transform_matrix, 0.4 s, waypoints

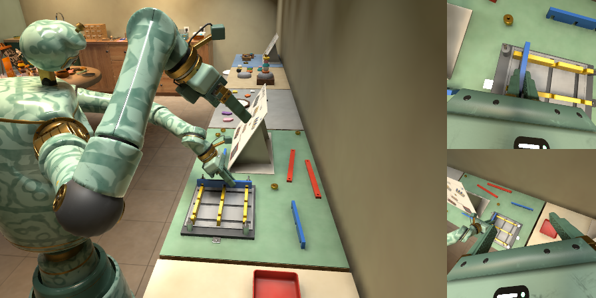R 395 -448 441, 68 -2 -73, -1 -100 2, 110. L 564 -192 60, 48 -37 -80, -60 -80 1, 9. Base. Camera 76 -968 652, 45 77 -45, 86 -51 -2
right matrix: 0.732 -0.011 0.681 0.395 0.005 -1.000 -0.021 -0.448 0.681 0.018 -0.732 0.441; gripper: 0.110
left matrix: 0.642 -0.598 0.480 0.564 -0.473 -0.802 -0.366 -0.192 0.603 0.007 -0.797 0.060; gripper: 0.009
base: 0.000 0.000 0.000

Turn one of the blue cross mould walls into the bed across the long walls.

right matrix: 0.732 -0.011 0.681 0.395 0.005 -1.000 -0.021 -0.448 0.681 0.019 -0.732 0.441
left matrix: 0.641 -0.598 0.480 0.563 -0.473 -0.801 -0.366 -0.191 0.604 0.007 -0.797 0.050; gripper: 0.000
base: 0.000 0.000 0.001
